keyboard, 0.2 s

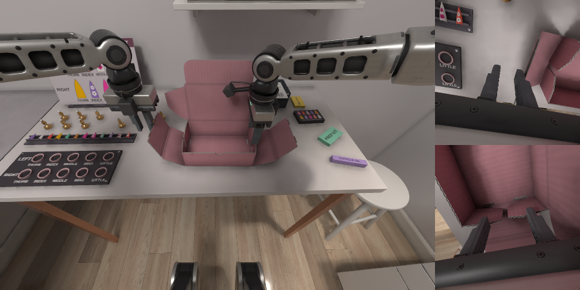R 111 370 363, 0 100 1, 0 -1 100, 59. L -211 343 360, 0 100 0, 100 0 0, 24. Base. Head 0 50. Camera 451, 0 77 64, 100 0 0

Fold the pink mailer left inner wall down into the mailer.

L> d36 r12 z23
